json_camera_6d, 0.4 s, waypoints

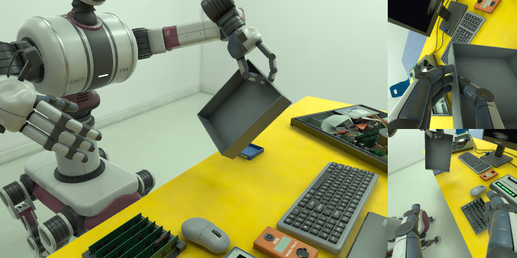R -214 -9 569, 69 33 65, 47 49 -74, 126, tips 0 -75 145, 23 74 147, 0 74 147, -23 74 147. L 195 -136 821, 56 83 -2, -78 54 31, 0, tips 0 10 144, 23 -4 145, 0 -5 145, -23 -6 145. Camera 480, 0 -92 -40
{"right": {"position": [-0.214, -0.009, 0.569], "rotation": [0.556, -0.811, -0.184, 0.465, 0.487, -0.739], "gripper": 0.126, "thumb": [0.000, -0.075, 0.145], "index": [0.023, 0.074, 0.147], "middle": [0.000, 0.074, 0.147], "ring": [-0.023, 0.074, 0.147]}, "left": {"position": [0.195, -0.136, 0.821], "rotation": [-0.266, 0.160, -0.951, -0.785, 0.537, 0.310], "gripper": 0.000, "thumb": [0.000, 0.010, 0.144], "index": [0.023, -0.004, 0.145], "middle": [0.000, -0.005, 0.145], "ring": [-0.023, -0.006, 0.145]}}

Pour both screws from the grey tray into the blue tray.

{"right": {"position": [-0.214, -0.009, 0.569], "rotation": [0.556, -0.811, -0.183, 0.465, 0.486, -0.740], "gripper": 0.126, "thumb": [0.000, -0.075, 0.145], "index": [0.023, 0.074, 0.147], "middle": [0.000, 0.074, 0.147], "ring": [-0.023, 0.074, 0.147]}, "left": {"position": [0.208, -0.151, 0.826], "rotation": [-0.436, 0.369, -0.821, -0.683, 0.459, 0.569], "gripper": 0.000, "thumb": [0.000, -0.015, 0.129], "index": [0.023, 0.006, 0.140], "middle": [0.000, 0.007, 0.139], "ring": [-0.023, 0.010, 0.138]}}
